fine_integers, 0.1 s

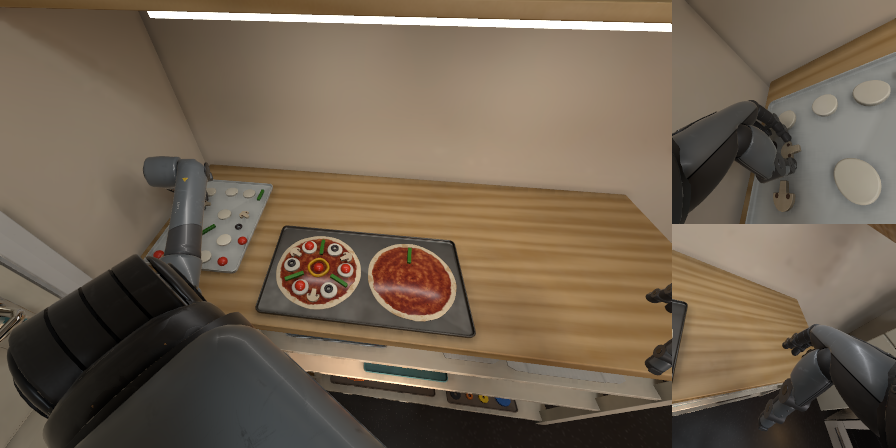R 488 -224 1094, 0 0 -100, 99 -12 0, 96, tips 17 -13 122, 29 106 123, 6 107 125, -18 107 121. L 330 765 880, 0 -1 -100, -54 -84 1, 12, tips 16 -27 123, 25 -67 124, 6 -44 69, -13 -40 61. Base. Head 38 48. Camera 112 48 1452, 53 41 -74, 62 -79 0
48802,-22371,109371,-23506,-20779,5,9600,1684,-1270,12193,2906,10597,12349,560,10700,12461,-1797,10679,12108,32973,76467,88019,30084,-8730,41,1243,1636,-2652,12317,2536,-6720,12438,560,-4369,6852,-1323,-4023,6082,0,0,0,6631,8360

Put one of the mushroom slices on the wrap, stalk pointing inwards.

48811,-22357,109371,-23506,-20779,8,9600,1682,-1267,12195,2905,10593,12351,560,10697,12462,-1797,10676,12109,32981,76476,88901,30079,-8743,19,0,1684,-3128,12226,2450,-6292,12335,560,-4469,6652,-1323,-4123,5882,-9,0,5,6617,8366
